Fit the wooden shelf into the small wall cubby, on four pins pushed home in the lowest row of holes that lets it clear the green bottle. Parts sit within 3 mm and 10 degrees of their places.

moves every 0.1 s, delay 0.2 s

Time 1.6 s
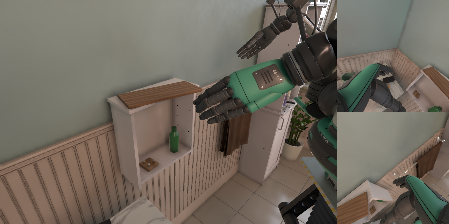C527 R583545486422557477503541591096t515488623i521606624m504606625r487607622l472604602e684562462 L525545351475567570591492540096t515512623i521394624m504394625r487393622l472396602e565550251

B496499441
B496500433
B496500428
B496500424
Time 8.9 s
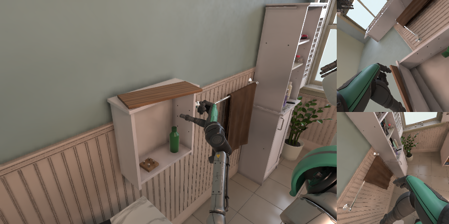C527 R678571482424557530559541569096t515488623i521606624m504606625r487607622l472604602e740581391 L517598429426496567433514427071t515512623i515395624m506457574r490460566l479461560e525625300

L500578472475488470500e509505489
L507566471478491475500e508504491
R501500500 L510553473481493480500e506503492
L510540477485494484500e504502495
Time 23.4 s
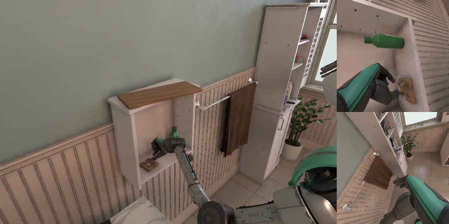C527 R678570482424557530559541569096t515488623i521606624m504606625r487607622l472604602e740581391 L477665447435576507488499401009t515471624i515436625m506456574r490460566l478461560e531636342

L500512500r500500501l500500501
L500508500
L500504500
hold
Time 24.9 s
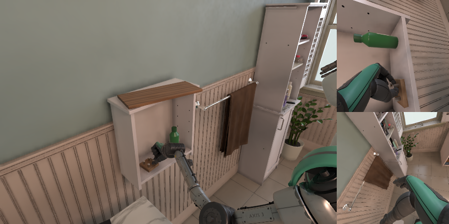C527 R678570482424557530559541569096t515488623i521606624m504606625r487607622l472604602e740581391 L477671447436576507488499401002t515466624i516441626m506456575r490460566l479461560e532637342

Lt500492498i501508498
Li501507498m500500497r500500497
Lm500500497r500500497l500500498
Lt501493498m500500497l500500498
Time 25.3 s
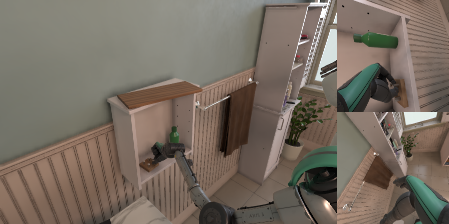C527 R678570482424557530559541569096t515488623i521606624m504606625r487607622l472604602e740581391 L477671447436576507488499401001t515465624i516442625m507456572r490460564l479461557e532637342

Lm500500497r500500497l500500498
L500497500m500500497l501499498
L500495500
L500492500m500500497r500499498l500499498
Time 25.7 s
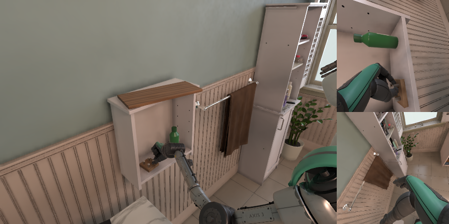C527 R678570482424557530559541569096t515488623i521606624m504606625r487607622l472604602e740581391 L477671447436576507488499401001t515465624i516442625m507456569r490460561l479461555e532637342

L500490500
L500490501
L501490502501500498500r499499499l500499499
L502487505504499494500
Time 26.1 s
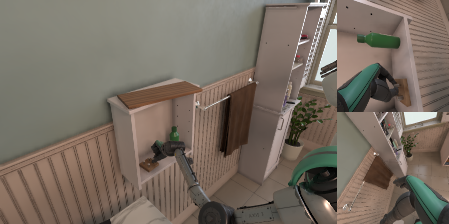C527 R678570482424557530559541569096t515488623i521606624m504606625r487607622l472604602e740581391 L477668447436576507488499401001t515465624i516442625m507456566r490459558l479460553e532636342

L503482509506498491500
L504477513509496486500
L506473516511495482500
L507472519513495480500
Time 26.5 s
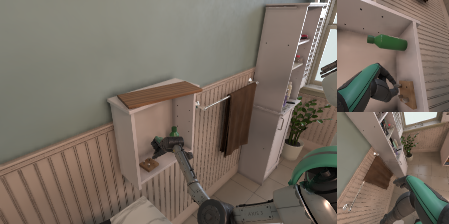C527 R678570482424557530559541569096t515488623i521606624m504606625r487607622l472604602e740581391 L478663450441580510490505401001t515465624i516442625m507456565r490458557l478459552e531635344

L507472520514494479500
L507474520514494479500
L507475520514494479500
L508476520514494478500
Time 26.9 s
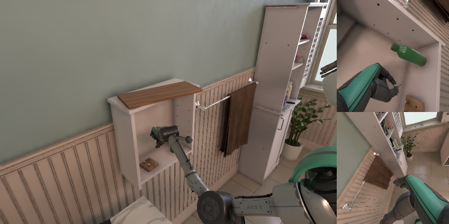C527 R678570482424557530559541569096t515488623i521606624m504606625r487607622l472604602e740581391 L481652458465591522502524403001t515465624i516442625m507456565r490458557l478459552e532632350

L508478520514494478500
L509480520514494479500
L510482521514494479500e502495508
L511486521514494479500e499494504
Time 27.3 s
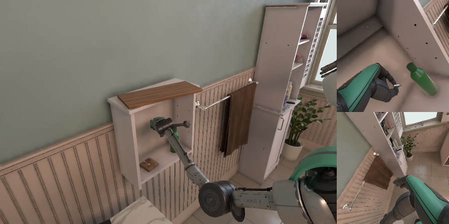C527 R678570482424557530559541569096t515488623i521606624m504606625r487607622l472604602e739581391 L486642467492592539521539411001t515465624i516442625m507456565r490458557l478459552e534629357

L511489521514494479500e503498505
L513493522515494479500e509503510
L514498523514494479500e514505513
L513501523512495481500t502492498r500499500e515504515
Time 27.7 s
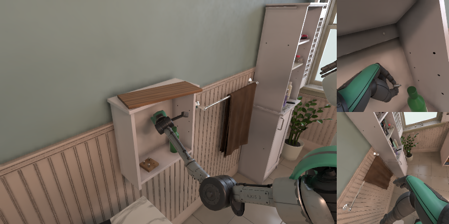C527 R678570482424557530559541569096t515488623i521606624m504606625r487607622l472604602e740581391 L491635477515581557543547423001t515465624i516442625m507456565r490458557l478459552e535627361

L512503521510496484500e515503514
L510503516508497489500e512502511
L508502512505498493500
L506501507
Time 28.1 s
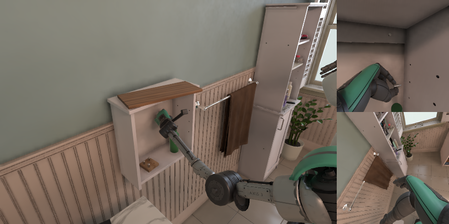C527 R678571482424557530559541569096t515488623i521606624m504606625r487607622l472604602e740581391 L498635487531562572561545435001t516465624i516442625m507456565r490458557l478459552e541629366

L503500503501499499500
hold
hold
hold
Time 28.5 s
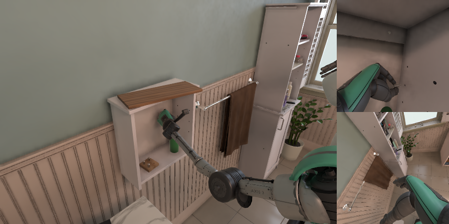C527 R678571482424557530559541569096t515488623i521606624m504606625r487607622l472604602e740581391 L500635491533557575565544438001t516465624i516442625m507456565r490458557l478459552e543629369

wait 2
L502501502501503504500
L505502504502505507500
L505501504
L504500503
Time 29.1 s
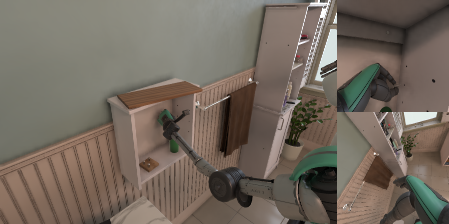C527 R678570482424557530559541569096t515488623i521606624m504606625r487607622l472604602e740581391 L501636492533557575562547437001t516465624i516442625m507456565r490458557l478459552e543628369

L503499503
L503499503
L503499502
L503500502
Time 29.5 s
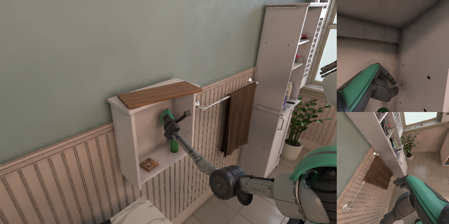C527 R678570482424557530559541569096t515488623i521606624m504606625r487607622l472604602e740581391 L503636493533557575560549436001t516465624i516442625m507456565r490458557l478459552e544628370

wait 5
Lt500496499i500503499
Lt501500500i500501500
Lt500501500i500499500
Lt500502500i500498500
Lt500502500i500498500
Lt500503500i499497500
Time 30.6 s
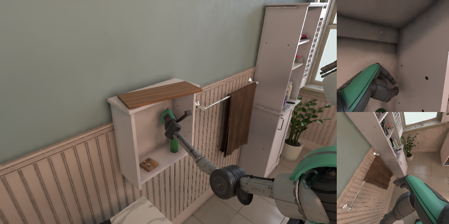C527 R678570482424557530559541569096t515488623i521606624m504606625r487607622l472604602e740581391 L503636494533557575560549436002t516466625i516441626m507456565r490458557l478459552e544628371

hold
Lm500501503r500501502l500501502
Li500499500m500502504r500502504l500500503
Lm500500507r501503504l500500504
L499500499r500501506l500500503
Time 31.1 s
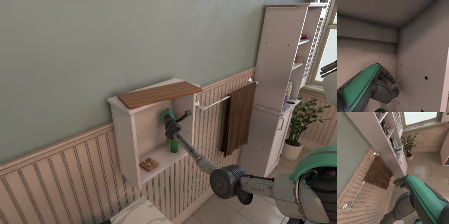C527 R678571482424557530559541569096t515488623i521606624m504606625r487607622l472604602e740581391 L504636494533557575560549436007t515469625i515438626m507456565r490458558l478459552e544628371

L496500496
L494500493499500500500m499500502l500500502
L492500491497500499500m499500502r500500502
L494500491496500499500r500500501l500500501
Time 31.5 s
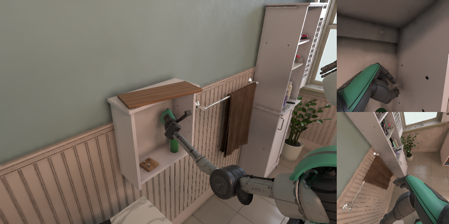C527 R678571482424557530559541569096t515488623i521606624m504606625r487607622l472604602e740581391 L503636493533557575560549436007t515469624i515437626m507456572r490460564l478459556e544628371

L497498492495499498500m500500501
L500499495495499498500
Ll501501501
L500500500499500500500
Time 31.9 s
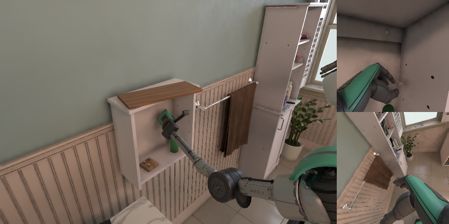C527 R678570482424557530559541569096t515488623i521606624m504606625r487607622l472604602e740581391 L501636490534561572561544434007t515469624i515437626m506456574r490460566l478459558e542628368

hold
Ll500501501
Lt500495500i501506500
hold
Lt499495500i500506500
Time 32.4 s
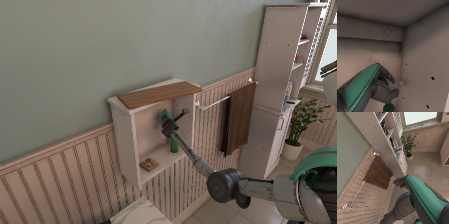C527 R678571482424557530559541569096t515488623i521606624m504606625r487607622l472604602e740581391 L500636489534562571562542433007t515469624i515437626m506457574r490460566l479460559e542628368

Lt499495500i500506500l501500500
Lt499495500i500506500
Lt500495500i501506499
L502500501t500495500
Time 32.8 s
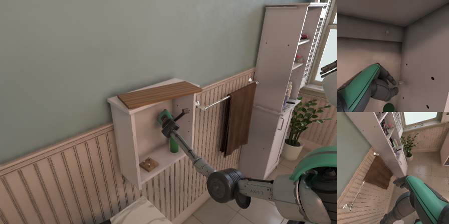C527 R678570482424557530559541569096t515488623i521606624m504606625r487607622l472604602e740581391 L500636489534562571562542433000t515464625i516444626m506457574r490460566l478461559e542628368

L504499503t501495498i501506498
L507499506t500496499i500501500m500500499r500500499l500500499
L510499509
L516500512l500501500
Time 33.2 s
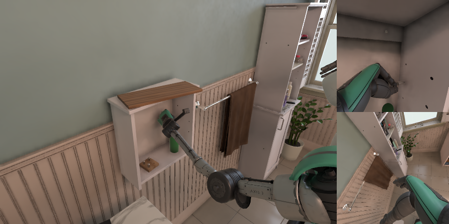C527 R678570482424557530559541569096t515488623i521606624m504606625r487607622l472604602e740581391 L501636490534562571562542433000t515461625i517450625m506457574r490460566l479461559e542628368

L524500518t501493498i501504499l501500500
L527499520t501493498i501506498m500500498r500499498l500500499
L526500518m500500497l500499498
L525502515m500500497r500500497
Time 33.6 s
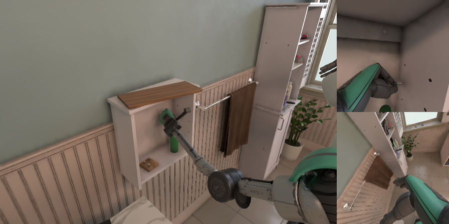C527 R676570481424558530559541570096t515488623i521606624m504606625r487607622l472604602e739581392 L502636491532562572563542435000t514459625i516446626m506456573r490460565l479461559e543628369

Lt501493498i503517495m500500498r500500498l500499498
Lt502490497i504521493m500500497r500500497l501499498
Lt501491497m500500497r500500497l501499498
Lm500500497l501499498
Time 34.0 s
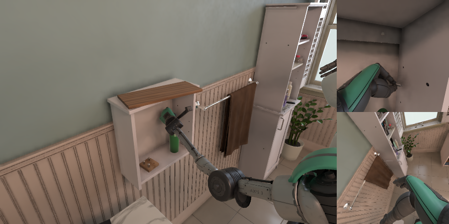C527 R676570481424558531559541570096t515488623i521606624m504606625r487607622l472604602e739581392 L503634492531562572564543436000t515455624i516443627m506456570r490460562l478460557e544628370

L523504512m500500497r500499497l500500498
L517504506m500500497l500500498
L511504501m500500497r500499497l500500498
L504504497m500499498l500499498
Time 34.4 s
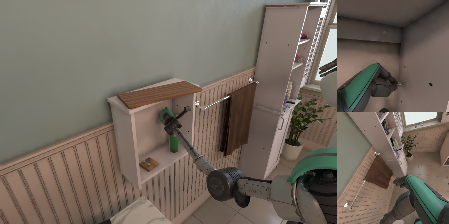C527 R675570481424558531559541570096t515488623i521606624m504606625r487607622l472604602e739581392 L501635492531562572564543436000t516455624i521447626m506456566r490459559l479459554e543628370

L500504495r500499498
L498503495m500499499
L498503496t501490496r499499499l500500499
L498501497r499499499
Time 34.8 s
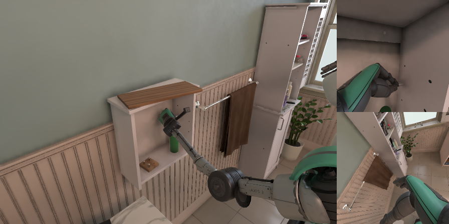C527 R678570482424557531559541569096t515488623i521606624m504606625r487607622l472604602e740581391 L502635491533562571562542434000t515456624i523449626m506456563r490458557l478458552e542628369

Lt501502500i494499500m500500501r500500501l500501501
L499499499t502501501m500501505r500501505l501502504
Lm500501508r500502507l501502506
Lt503495499i499505498
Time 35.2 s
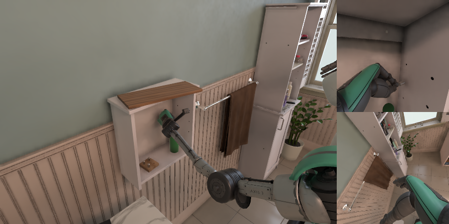C527 R678570482424557531559541569096t515488623i521606624m504606625r487607622l472604602e740581391 L501636489534562571562542433000t512457624i521452625m506455563r490458556l478458551e542628368

Lt504495499i501505499m500500503
Lt503496499i501504499m500500501r500500501
Lt503496499
Lt503497499i500502499
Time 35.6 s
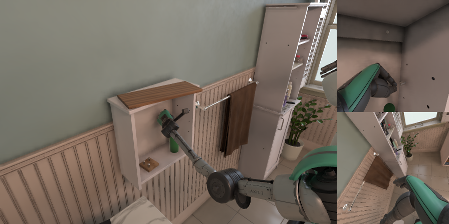C527 R678571482424557530559541569096t515488623i521606624m504606625r487607622l472604602e740581391 L500636489534562571562542433000t512458625i517448626m506456571r490459562l479461557e542628368

Li500503499
Li500502499
Lt503500499i500498500m500500501r500500501l500500501
Lm500500502r500500502l500500502
Lm500500503r500500502
Lt502497499i500499500r500500502
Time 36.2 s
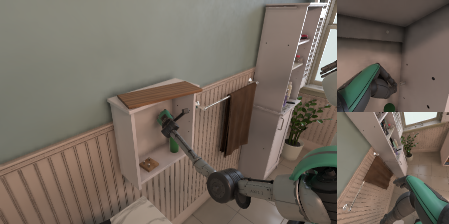C527 R678570482424557530559541569096t515488623i521606624m504606625r487607622l472604602e740581391 L500636489534562571562542433000t512460624i517450625m506456571r490459563l478461557e542628368

Lt502496499i501500500m500500501r500500501l501500500
Lm500500499r500500499
Li500499500r500500499
Ll500500499
Lm500500499
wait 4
Li500498500
Lt502497499
hold
hold
Li500498500
Lr500500499
Lm500500499
hold
Li500498500l501500499
hold
hold
hold
Lt502497499
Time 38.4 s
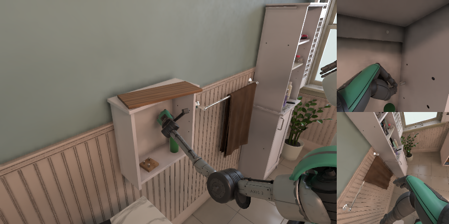C527 R678570482424557530559541569096t515488623i521606624m504606625r487607622l472604602e740581391 L500636489534562571562542433000t512461624i518451625m506456571r490460563l479461557e542628368

hold
L502500501
L505500503i501498500r500500499
L507500504m500500499
L505500504l500500499
L505500505i500498500m500500499
L510499509
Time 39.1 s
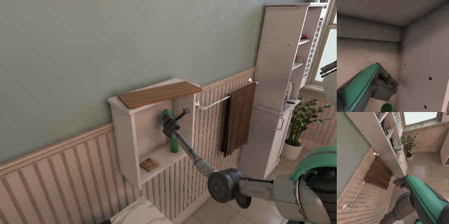C527 R678570482424557530559541569096t515488623i521606624m504606625r487607622l472604602e740581391 L502636490534562571562542433000t512461624i519451625m506456571r490460563l479461557e542629368

L516499514r500499499
L523499519m500500499
L525500521t502495498
L524501519
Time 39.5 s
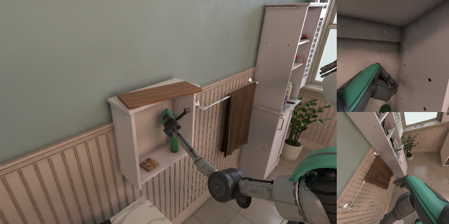C527 R677570481424558530559541570096t515488623i521606624m504606625r487607622l472604602e739581392 L502636491532562571563542435000t512462624i519454624m506456570r490460562l479461556e543628369

L523504518t502494498i501493502
Li501492502m500500499r500500499l500499499
Lt502494498
Li501491502
